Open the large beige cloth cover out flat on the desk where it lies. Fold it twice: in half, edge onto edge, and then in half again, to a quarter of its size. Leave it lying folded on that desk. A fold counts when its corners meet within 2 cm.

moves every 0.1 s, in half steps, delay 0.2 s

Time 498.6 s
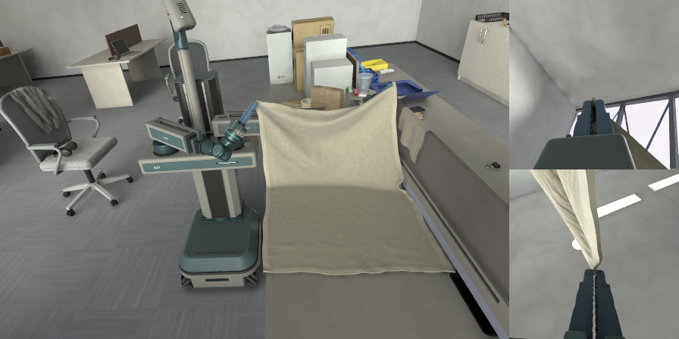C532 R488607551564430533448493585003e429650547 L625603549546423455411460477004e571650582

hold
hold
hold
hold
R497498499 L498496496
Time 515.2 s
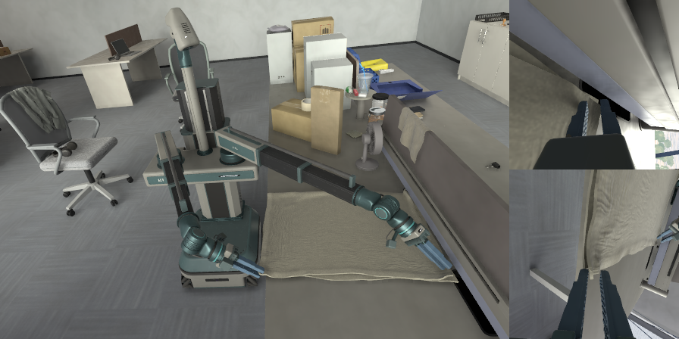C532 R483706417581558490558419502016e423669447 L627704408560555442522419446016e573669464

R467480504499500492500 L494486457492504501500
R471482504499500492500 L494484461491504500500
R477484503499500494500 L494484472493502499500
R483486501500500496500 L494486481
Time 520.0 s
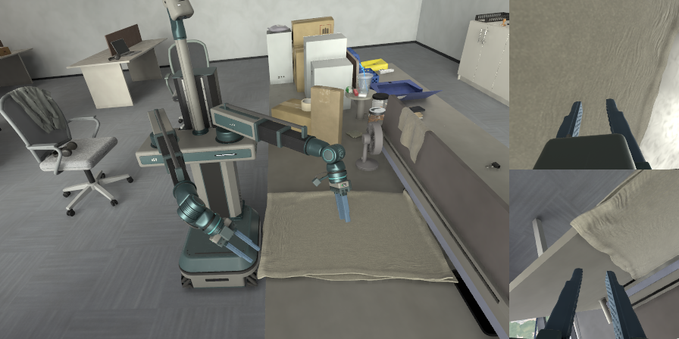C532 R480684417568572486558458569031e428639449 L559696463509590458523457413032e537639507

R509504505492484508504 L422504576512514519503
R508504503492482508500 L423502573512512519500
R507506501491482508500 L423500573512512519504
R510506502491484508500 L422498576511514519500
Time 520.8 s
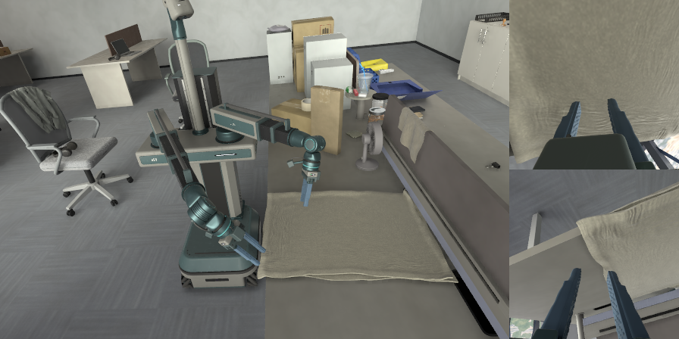C532 R484688417562578492544473586035e435639445 L528698493478594475514478404036e523639527

R510504502492482506504 L424486575509514520503
R508504503492482508500 L424482575509512520500
R508504503492482508500 L423480573509512520500
R508502503493484505500 L429480568508512518500
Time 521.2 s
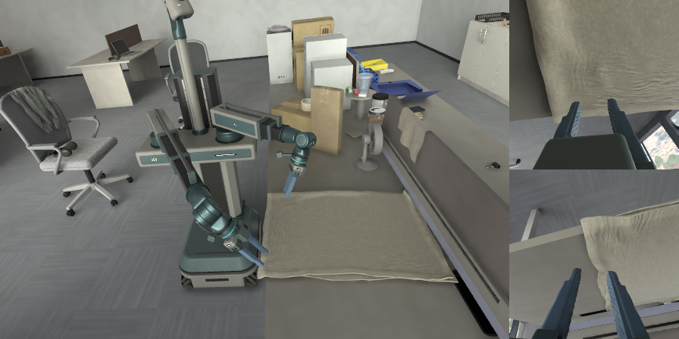C532 R487689417559581496531482593039e439639443 L509696511461591485506487401036e516639537

R506502504493486505500 L439480560505510517500
R503500503495488504500 L451482548504508514500
R503498503496492502500 L465486535504506509500
R501498502498496501500 L481492517
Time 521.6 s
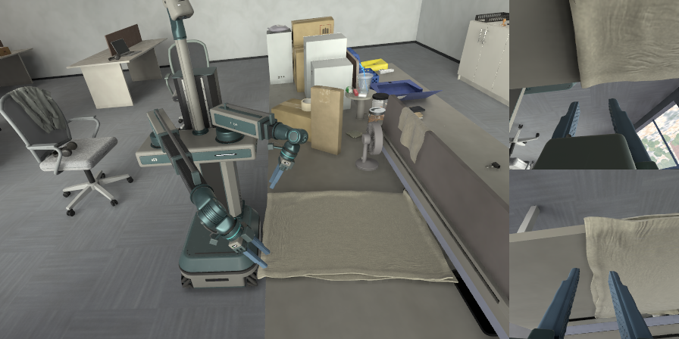C532 R489691418556583499520488597039e443639441 L495692525448585493500492400039e509639546

hold
L498496501
L499496503
R499496503 L498496501
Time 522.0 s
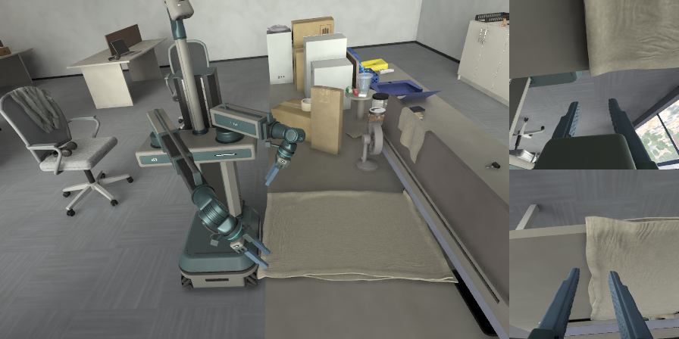C532 R489691418555584500517489598039e444639441 L491691528446584496498494400039e507639548

R500500504502500504500 L503500492498500496500
R501504506501500506500 L505504482499500494500
R501502506501500506500 L505504487499500494500
hold
hold
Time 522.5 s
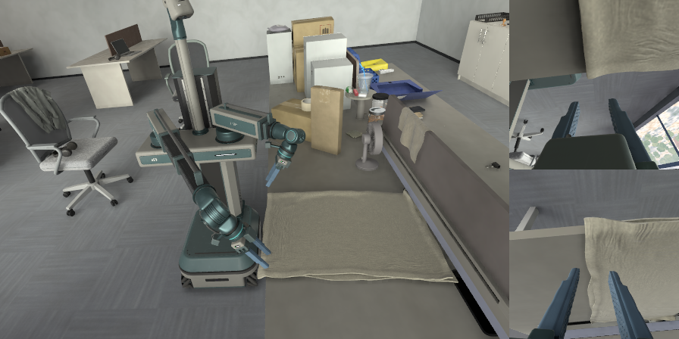C532 R490692418553585500518489598039e445639441 L492692526447585495498493400039e507639546

hold
R498496501
R498498501
R498506501e499510498 L498508501e500510500
R499522503e498528501 L498524501e500528500
R498538501e500540500 L498540501e498540501
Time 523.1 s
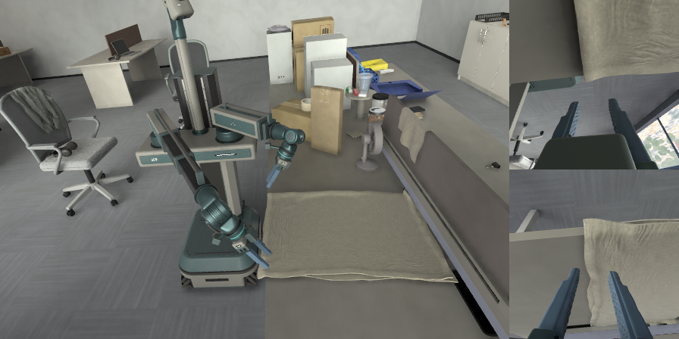C532 R490692419552586501518489598039e446638441 L492692525449586495498493400039e506638546

R498548501e504544500 L499550503e496544500
R499550503e504544500 L499552503e494544501
R499546503e503544501 L496548502e497544499
R496536502e494544501 L496538502e504544500
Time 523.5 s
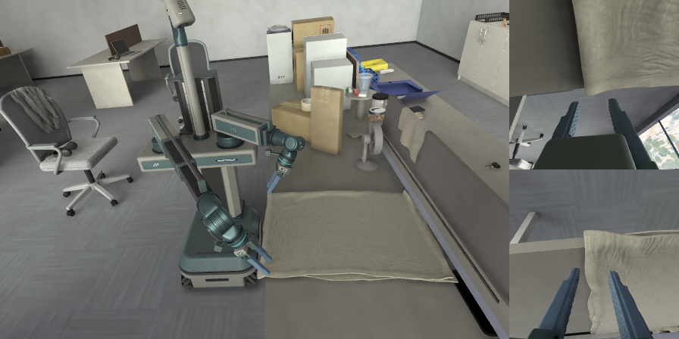C532 R490702418551586501518489598039e446646441 L493702525449586495498493400039e506646546

R496520502e494528501 L499520503e506528499
hold
hold
hold
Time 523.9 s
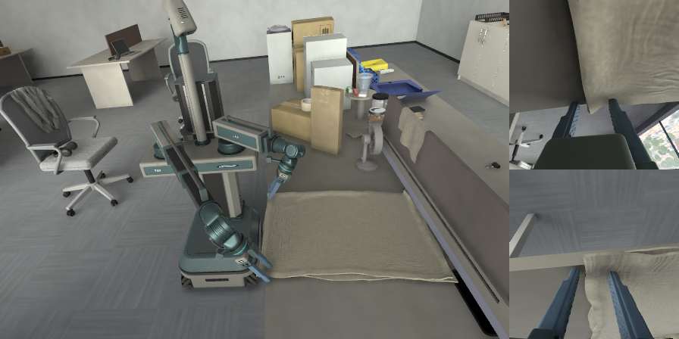C532 R490709419552585501518489598039e446655441 L492709525448585495498493400039e506655546

hold
L498498501
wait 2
R498498501
R498500501499500503500
hold
R499500503501500502500
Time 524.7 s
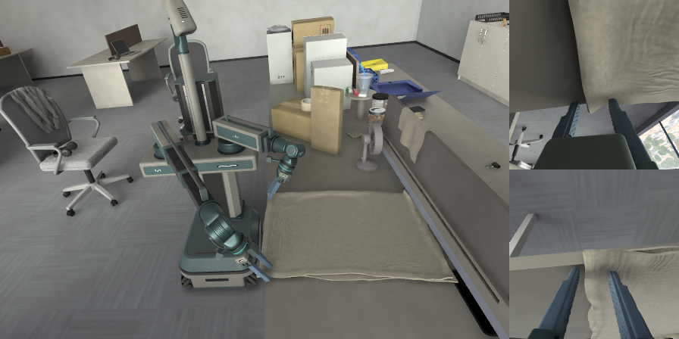C532 R489708419552586501518489598039e446654441 L492708525449586495498493400039e506654546

hold
hold
R498498501498500501500
hold
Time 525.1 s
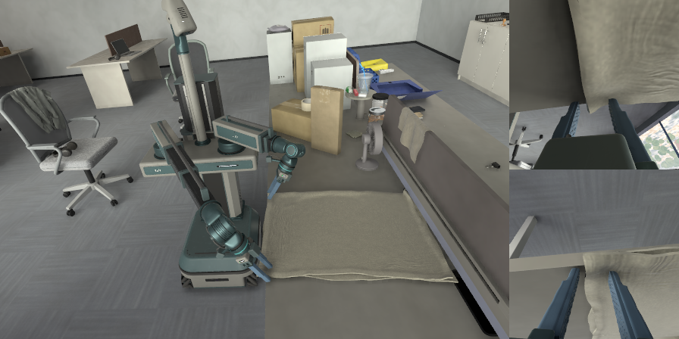C532 R490709419550587501518489598039e447654441 L492708525449586495498493400039e506654546

hold
L498500501501500497500
L499502503
hold
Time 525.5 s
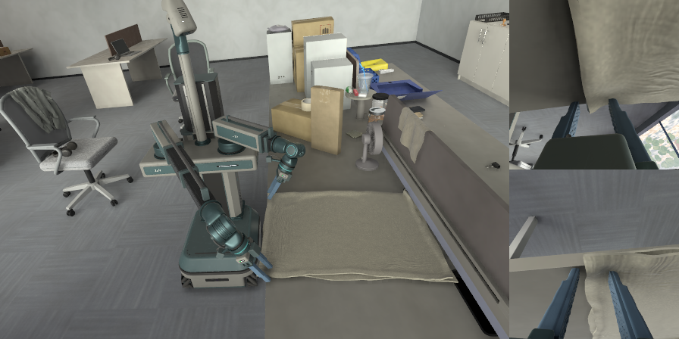C532 R489709419550587500518489598039e447654441 L492708525449586495498493400039e506654546

L498500501499500498500
hold
hold
R500498504503498501485 L499498498500500500485
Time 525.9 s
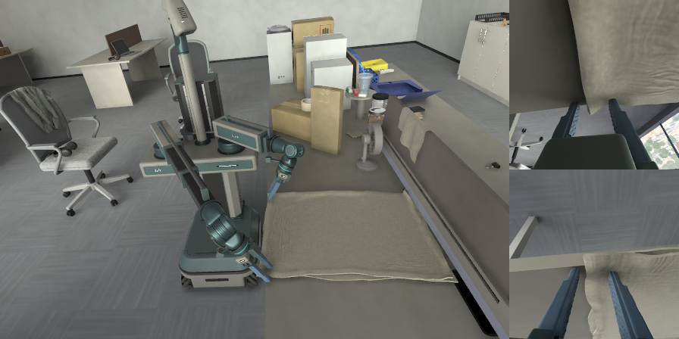C532 R489709419550587500518489598039e447654441 L492709525450587495498493400039e506654546

R501498506507498501477 L498498496502500499477
R501498508507498501500 L498498495
R501498508507498501470 L498498495500500500472
R503498512509498500500 L498500495
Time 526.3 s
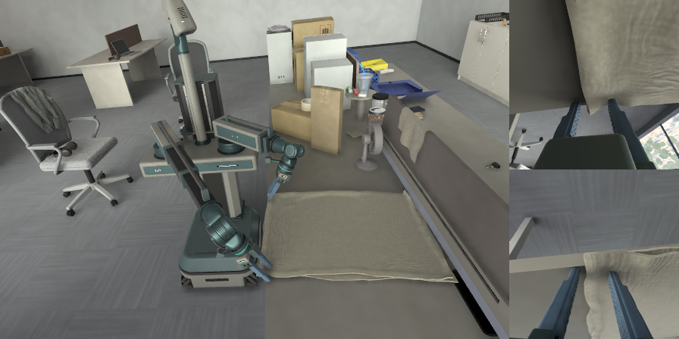C532 R490709419549587503517487598039e448654440 L492709525450587495498493400037e506654545

R502498510507498501490 L499500494500500500494
R501498506504498500493 L499500492500500500494
R501498506503500501495 L498500490499498498495
R501500508501500502495 L498500490499498498495
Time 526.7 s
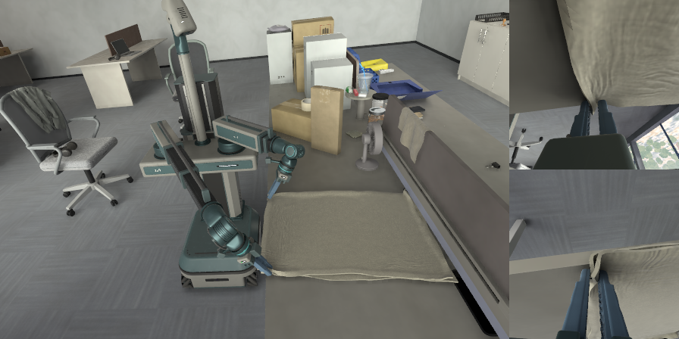C532 R490709421549587508516482597011e448655438 L492709524450586495498493400010e506655544

R501500508500500500495 L499500492502500499495
hold
L498500496
hold
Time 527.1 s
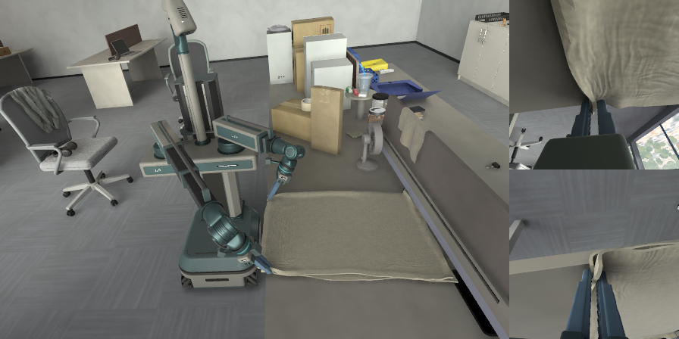C532 R490709422549587509516481597007e449654439 L492709522450586496498494400008e506654543

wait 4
R501496502 L498496496
R501486502e503486501 L498486496e495486502
R501470502e503470501 L497470499e495470502
R499454503e500460500 L496454502499500498500e497460503
R498442501500500500490e496454500 L496442502e503454503
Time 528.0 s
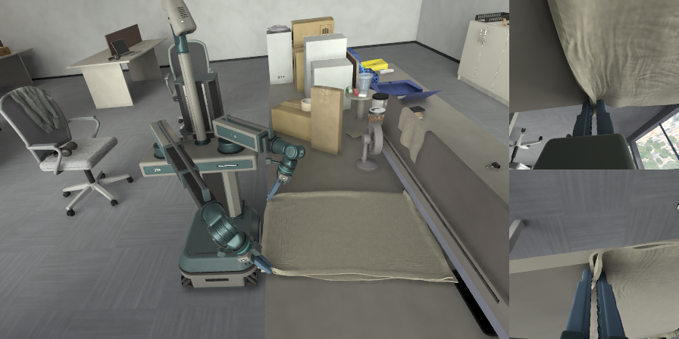C532 R490708422549587509516481597006e449653439 L493708521450586496498494400005e506653542

R498436501e493454499 L497438503e507454501
R498440501e493456499 L499440503499500498490e507456501
R496442502e496456502 L499442503e504456500
R496444502e498456501 L498444501e502456499
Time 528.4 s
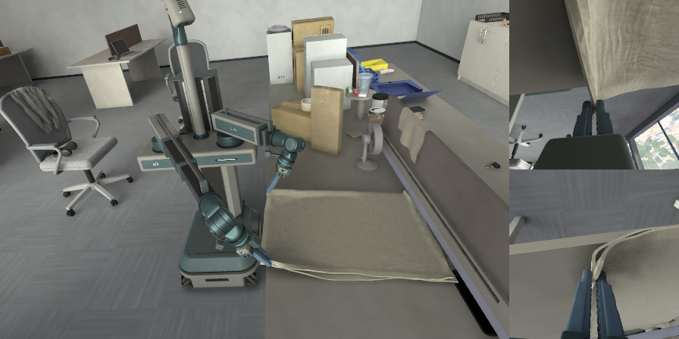C532 R491698422550586510516480597006e448644439 L492698521449586495498493400005e506644543

R496446502e500456500 L496446502e499456498
R498444501e500456500 L497444503e500456500
R498446501e500456500 L499446503e500456500
R498452501e505456502 L499454503e497456499
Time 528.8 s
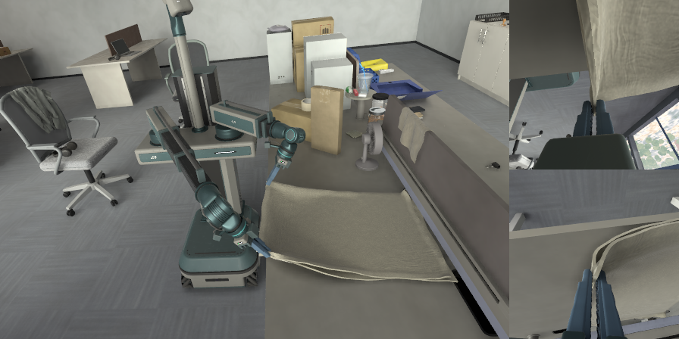C532 R490688422550586510516480597005e448634439 L492688521449586495498493400005e507634543

R499466503e508466503 L499466503e494466501
hold
hold
hold
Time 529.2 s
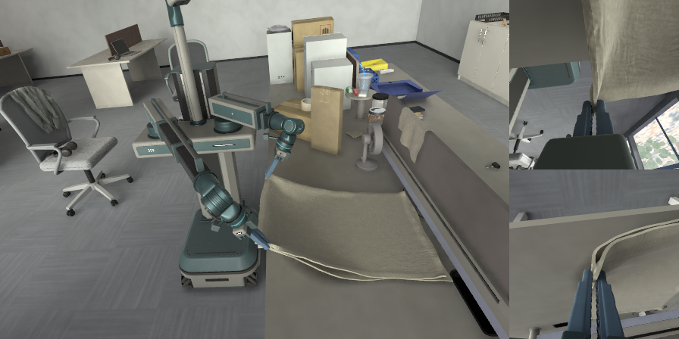C532 R491679422549587509516481597005e449625439 L492679522450587495498493400005e506625543

R496496502 L496496502
hold
hold
hold
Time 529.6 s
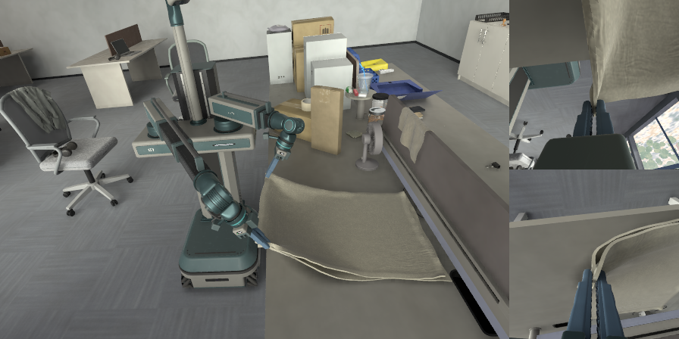C532 R491679422549587509516481597005e449625439 L492679521450587495498493400005e506625543

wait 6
R501496508501506502500 L501498508505494498500
R506498515503514503500 L506500513514486496500
R511500521504522505500 L510502518522480495500
R514500527506528504500 L514504522527474492500
R515500530508530503500 L515504524529470492500
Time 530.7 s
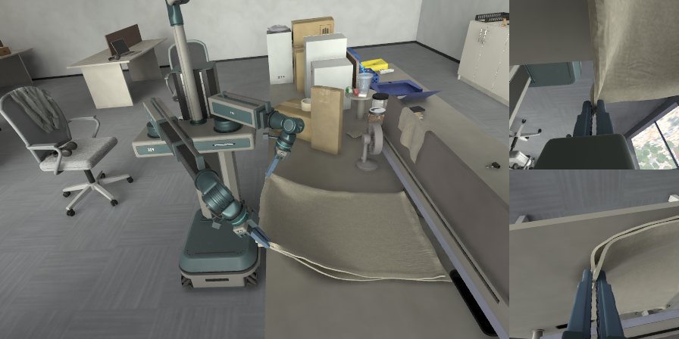C532 R491679424548587508521479596005e450624441 L493679523451587497503498400005e506624543

R515500529508530503500 L515504524528470490500
R515500529509530505500 L515502524528470490500
R515500530508530503500 L515502524528470490500
R515500529508530503500 L516500526526470489500
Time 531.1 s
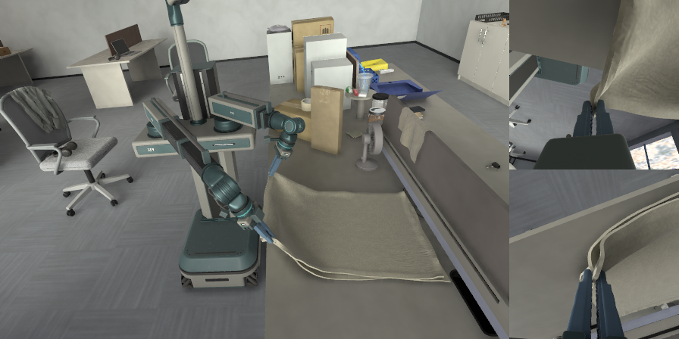C532 R495680429546589503541476588005e453624449 L497681527456590506524518405005e506624542

R515500530508530503500 L516500526526470489500
R515500530508532503500 L516498526527470486500
R515498530507532501500 L516498526525468487500
R518498531507532501500 L515498529523466488500
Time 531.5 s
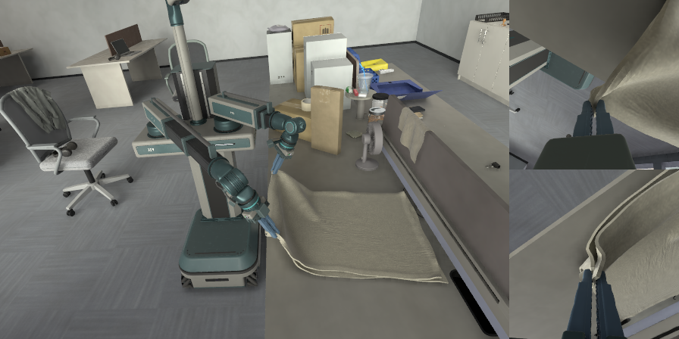C532 R498681435544590499558472576005e458624458 L500682531460591513543532416005e507624541

R519498533509534500500 L516498532520466487500
R519498538511534500500 L519498533517464488500
R519498538511534500500 L518498536515462489500
R521498537509536500500 L519498538514462487500
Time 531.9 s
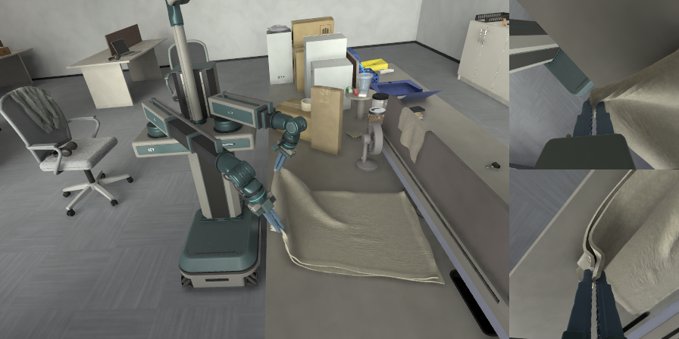C532 R503682442542591493577469555005e462625467 L504682538465591521568541438005e508625542

R521498537509536500500 L518498536516464486500
R521498537510536498500 L518498536515464489500
R521496537510534498500 L518498536515462489500
R519496533508532499500 L517498534513464490500
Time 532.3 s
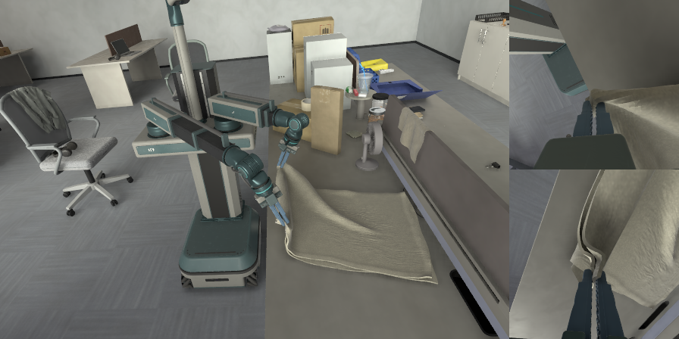C532 R507682450539591489589466531005e467625476 L508682545466592522585539465005e510625548

R517496530506528499500 L515498530513470490500
R512498523505522498500 L512498523509476492500
R508496518504516498500 L507498516507484495500
R502496510502510499500 L502496510505492496500
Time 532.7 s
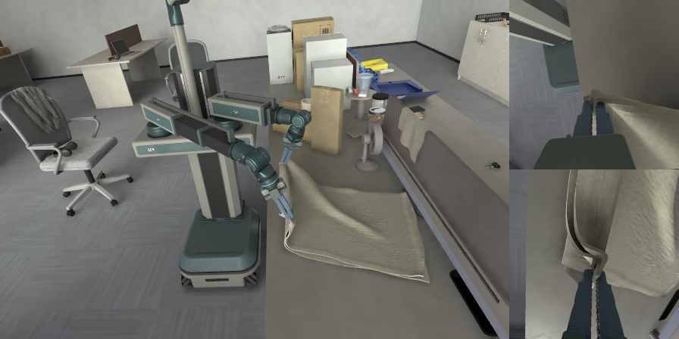C532 R512682457537592486593464507005e472624485 L513682552467592522593535492005e513624553

hold
hold
hold
hold
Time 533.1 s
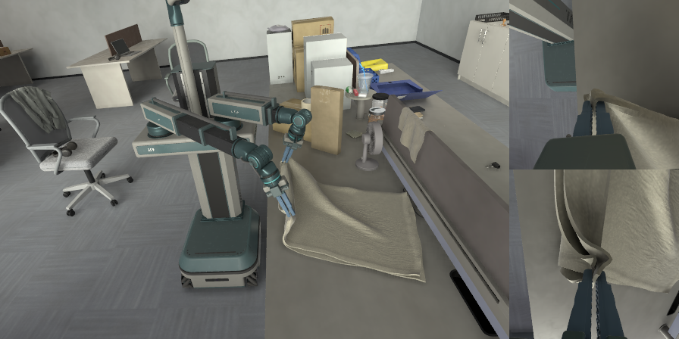C532 R513682459537592485593463499005e473624487 L514682554468592523595532500005e513624555

L499496503500498500500
R498494501 L499494503
R498488501 L499488503
R498480501e502482499 L496480502e501482502
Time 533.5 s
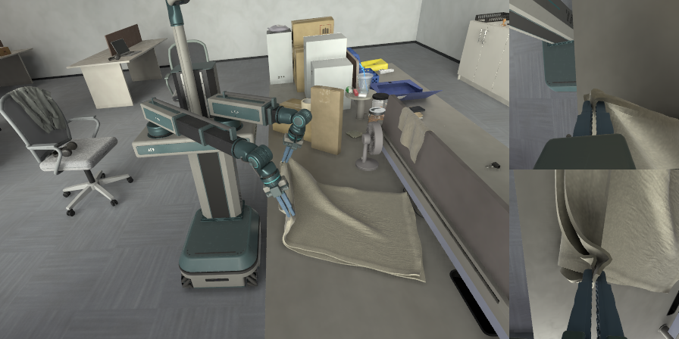C532 R513682459537592485593463499005e473624487 L514682554468592523595533500005e513624555

R499470503e502474499 L496470502e501474502
R499460503e502464499 L498462501e501464502
R498452501e500460500 L499454503500500500500e503460501
R498446501e498456501 L499446503e505456498
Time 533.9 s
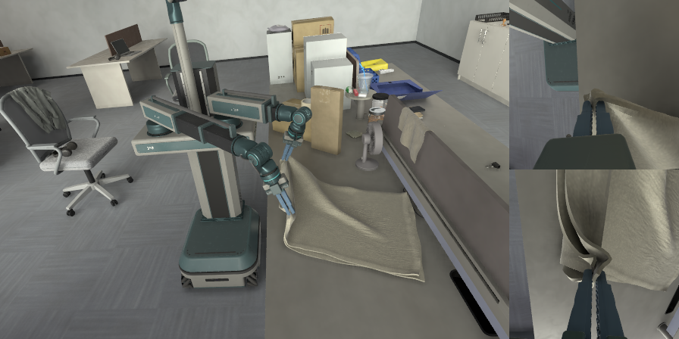C532 R513679459537592485593463499005e473621487 L514679554468592523595533500005e513621555

R498440501e495456502 L497440503e509456496
R498440501e495456502 L498440501e507456495
R498442501e496456502 L498442501e504456498
R498444501e500456500 L499444503e502456499
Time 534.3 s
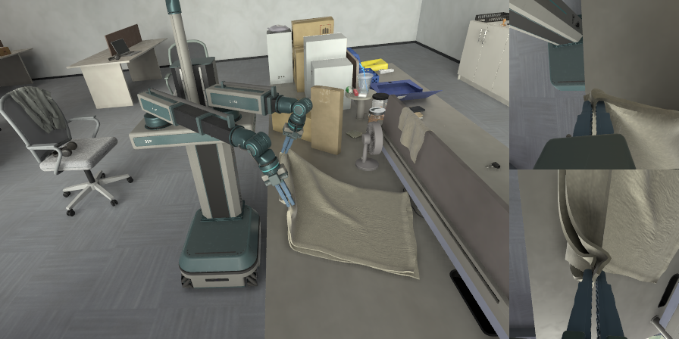C532 R513669459538591484592462499005e472611488 L514669554467592523594534500005e514611555

R499442503e498456501 L497442503e502456499
R499442503e498456501 L497442503e502456499
R498442501e500456500 L498442501e502456499
R498442501e500456500 L498442501e502456499
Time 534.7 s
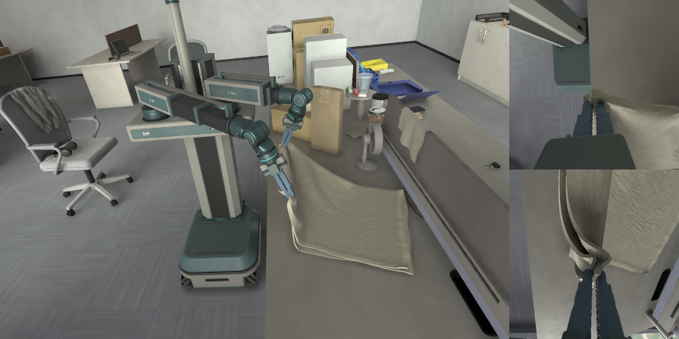C532 R513659459538591484592461499005e472601488 L514659554467591523594534500005e514601554

R498442501e500456500 L499442503e502456499
R498442501e500456500 L497444503e501456502
R496442502e500456500 L497444503e500456500
R496444502e500456500 L498444501e502456499
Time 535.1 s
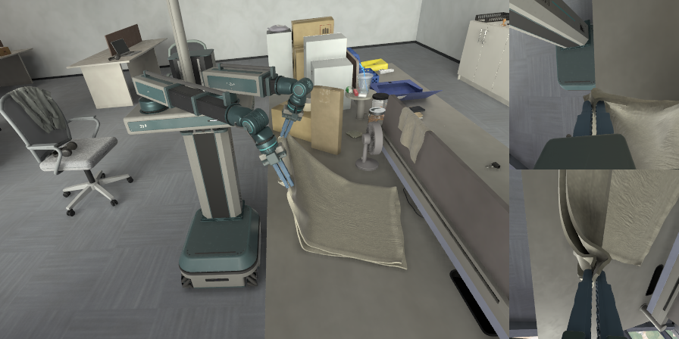C532 R513649459538591484592461499005e472591488 L514649554467591524594534500005e514591554

R499444503e502456499 L498444501e502456499
R499442503e500456500 L499444503e502456499
R498442501e498456501 L497442503e502456499
R498442501e500456500 L497442503e502456499
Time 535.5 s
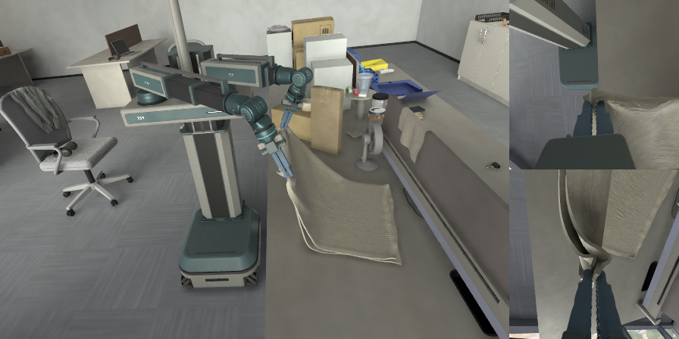C532 R513639459538591484592462499005e472581488 L514639554467591523594534500005e514581554

R498444501e500456500 L496444502e502456499
R496444502e500456500 L498444501e502456499
R496444502e500456500 L499444503e502456499
R498444501e500456500 L499446503e502456499
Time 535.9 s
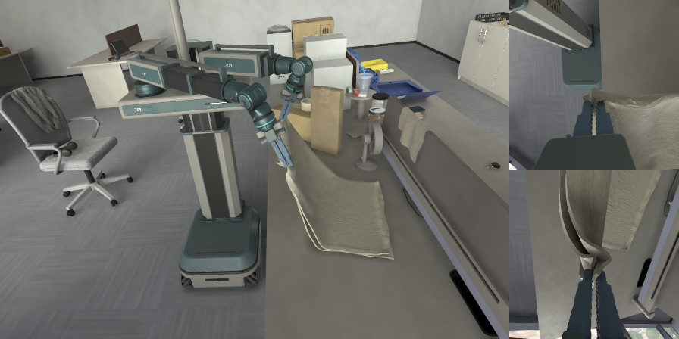C532 R513629459538591484592461499005e472571488 L514629554467591523594534500005e514571554

R499450503e504456498 L497450503e499456503
R499458503e507458497 L496458502e495458504
R498468501e505470498 L498470501e497470503
R498482501e502484499 L499482503e500484500
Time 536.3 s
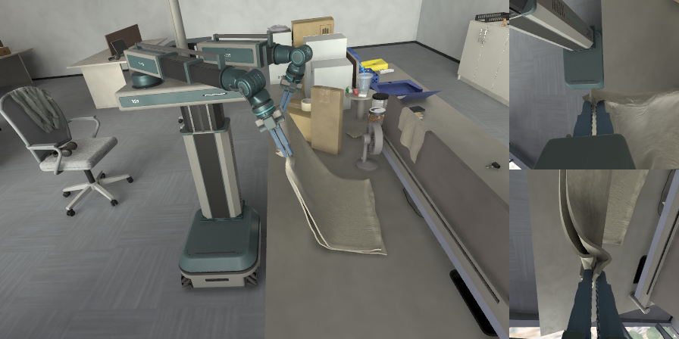C532 R513619459537592485593462499005e472561487 L514619554467592523594533500005e513561555

R496492502
hold
hold
hold
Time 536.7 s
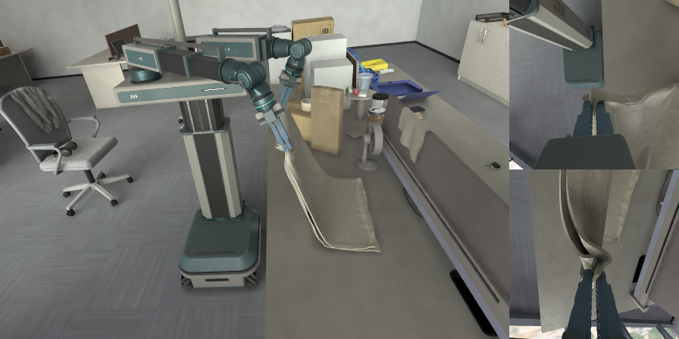C532 R513615459537592485593463499005e473557487 L514615554468592523594533500005e513557555

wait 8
R490496493 L492496492495498502500
R484496483 L486496482488496507500
R475498474501500502500 L477494473481496512500
R470500467502500504500 L472490466477494517500
R466500462 L471486463475494518500
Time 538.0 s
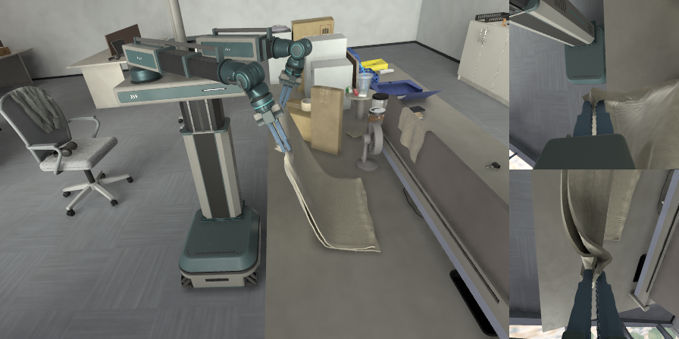C532 R512615458536592485593463499005e472557485 L513615553466592520594534500005e513557555

R465498461501502502500 L472482462475494518500
R466498462501502502500 L472478462475492518500
R467500464500500504500 L471474463473492518500
R468500468 L472472466475494518500
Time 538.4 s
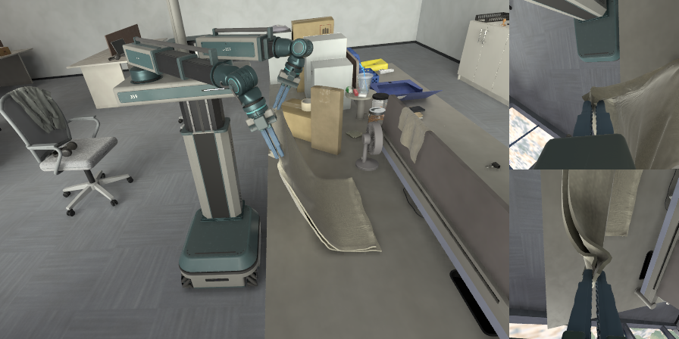C532 R505616449535593486594465499005e467557478 L507613544454589500589546496005e515557558

R472498471501500502500 L476472471479496516500
R477498477 L481476478484496514500
R484498483 L486480484489496509500
L492488492
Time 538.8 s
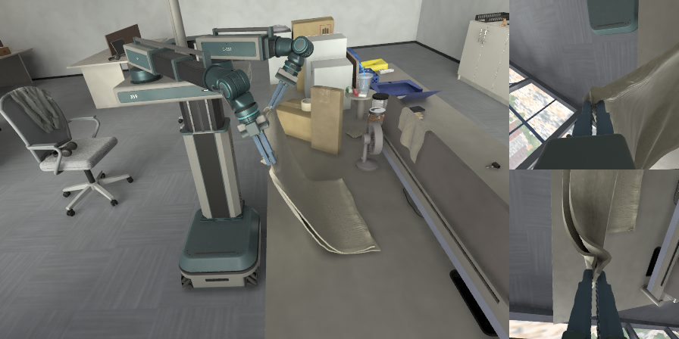C532 R499616441533594487594467499005e463557470 L502608536444581483583556491005e515557560

L496494500498500501500
hold
hold
hold
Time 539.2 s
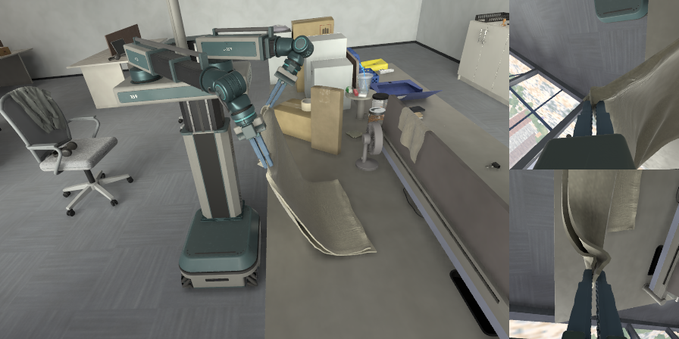C532 R497616439533594487594467499005e462557468 L500606533441577477581558489005e515557561

hold
hold
R496498502
hold
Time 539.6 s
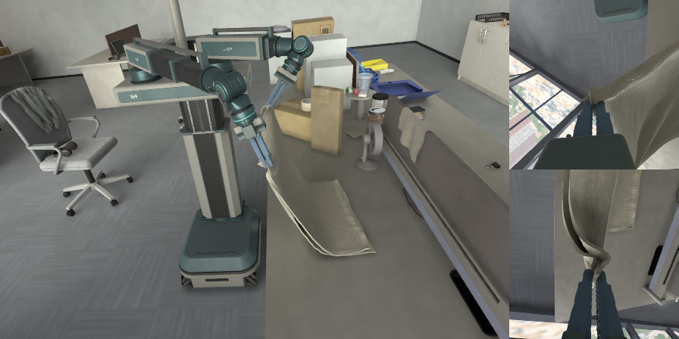C532 R497616439533594487594467499005e462557468 L500606533441577477581558489005e515557561

hold
hold
hold
hold
